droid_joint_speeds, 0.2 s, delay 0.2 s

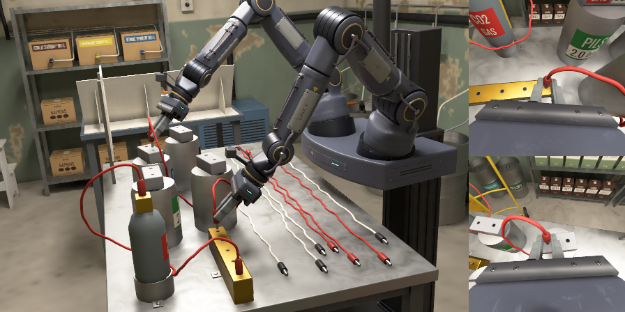R joints -15 39 -11 90 -52 11 42, 671 -152 1054, 71 8 -70, 12 -99 0, 15. L joints 2 48 -7 105 -21 -16 -8, 602 180 908, 67 -22 -71, -31 -95 0, 15. Torso joints 580. Base. Camera 989 1309 1447, -34 -89 -31, -92 38 -7

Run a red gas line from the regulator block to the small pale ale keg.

[-0.04, 0.05, -0.08, 0.01, -0.01, -0.07, 0.05, 1.00, 0.00, 0.05, -0.01, -0.01, 0.01, -0.04, -0.01, 1.00, 0.000, 0.000, 0.000, 0.00]
